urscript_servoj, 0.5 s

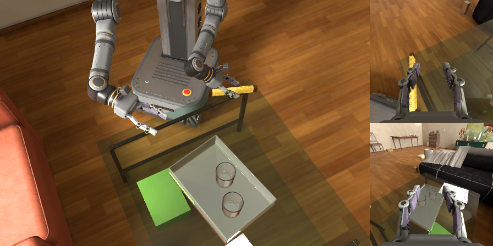R joints 65 -20 23 66 -63 96, 675 214 402, 15 96 -24, 99 -15 0, 56. L joints -22 -1 113 -52 -103 -80, 258 385 130, -23 75 -62, 96 29 0, 56. Torso joints 461. Camera 1210 526 1387, -49 -20 -85, -33 94 -3
servoj([1.1400, -0.3552, 0.3930, 1.1574, -1.1032, 1.6797]) # right
rq_move(121) # right
servoj([-0.3872, -0.0169, 1.9761, -0.9009, -1.8053, -1.3979]) # left
rq_move(120) # left
set_torso([0.461])

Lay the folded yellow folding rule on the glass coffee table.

servoj([1.1414, -0.3551, 0.3903, 1.1581, -1.1021, 1.6787]) # right
servoj([-0.4950, -0.1511, 1.9008, -0.9695, -1.7607, -1.1870]) # left
